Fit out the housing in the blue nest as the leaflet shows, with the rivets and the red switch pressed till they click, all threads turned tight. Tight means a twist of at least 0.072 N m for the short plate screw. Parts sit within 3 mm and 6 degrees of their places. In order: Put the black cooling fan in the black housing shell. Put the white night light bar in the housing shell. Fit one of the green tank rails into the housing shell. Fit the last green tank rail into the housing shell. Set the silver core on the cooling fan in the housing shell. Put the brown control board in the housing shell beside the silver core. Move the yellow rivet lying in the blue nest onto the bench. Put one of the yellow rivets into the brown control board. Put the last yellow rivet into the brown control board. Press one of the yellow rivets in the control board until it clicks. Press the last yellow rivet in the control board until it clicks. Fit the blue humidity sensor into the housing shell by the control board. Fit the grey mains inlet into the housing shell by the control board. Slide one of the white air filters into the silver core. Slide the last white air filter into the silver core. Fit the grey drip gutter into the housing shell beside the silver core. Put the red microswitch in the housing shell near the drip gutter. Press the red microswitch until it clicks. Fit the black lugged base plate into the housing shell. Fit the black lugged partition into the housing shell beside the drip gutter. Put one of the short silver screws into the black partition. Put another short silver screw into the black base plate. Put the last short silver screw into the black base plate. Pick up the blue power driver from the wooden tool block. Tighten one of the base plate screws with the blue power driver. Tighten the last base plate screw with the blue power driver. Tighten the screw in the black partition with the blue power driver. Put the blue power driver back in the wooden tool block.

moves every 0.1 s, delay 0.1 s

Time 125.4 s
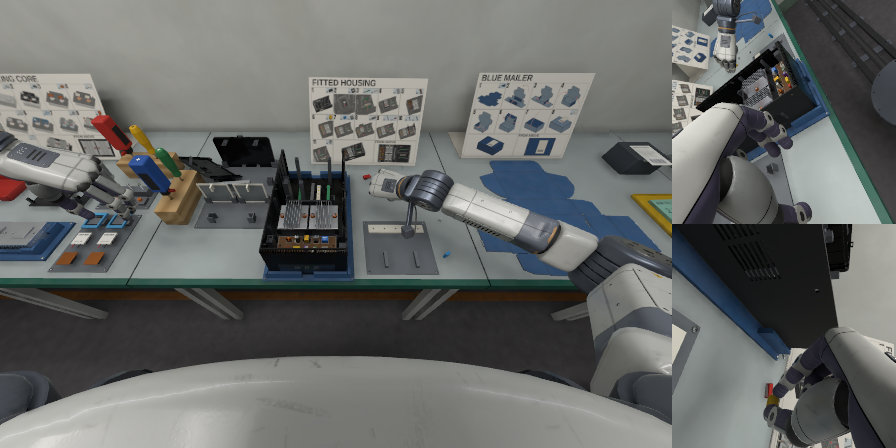C554 R536632372524577559408500538003t516532624i516555625m507544567r490541560l479541554e613588286 L392586317500600500400500492054t515488624i524419626m506418626r490460566l479461559e357550239 E500554

R507504515500520500500e482513509
R506509516500520500500e481513509
R506516516501519500500
R504531512500515500500
R503541507500509499500
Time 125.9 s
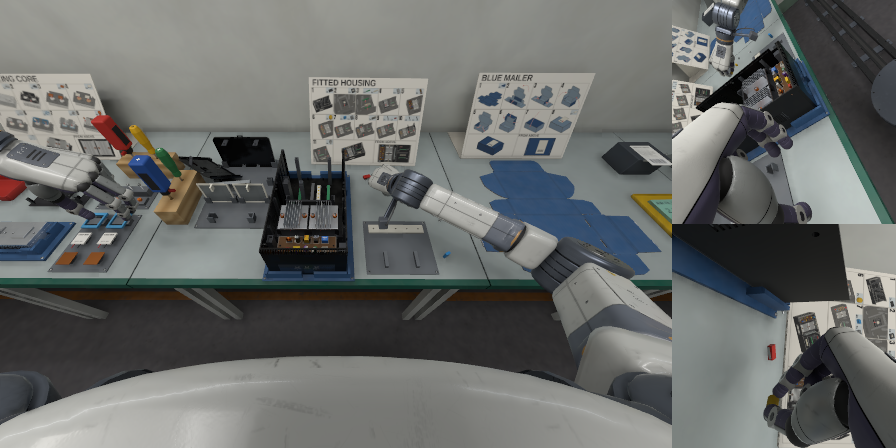C554 R540637379542577548426499567003t516532624i516555625m507544567r490541560l479541554e604595290 L392586317500600500400500492054t515488624i524419626m506418626r490460566l479461559e357550239 E500554

R502541503500504499500
R501532501
R500521500
R499513500
R500506500
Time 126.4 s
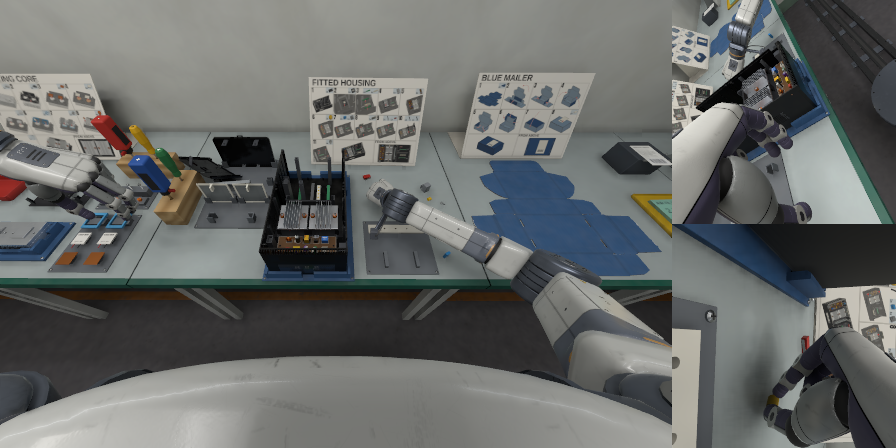C554 R541652381545577545430500571003t516532624i516555625m507544567r490541560l479541554e598603288 L392586317500600500400500492054t515488624i524419626m506418626r490460566l479461559e357550239 E500554

hold
hold
hold
hold
Rt500504499i501496499
Rt500501500i500499500
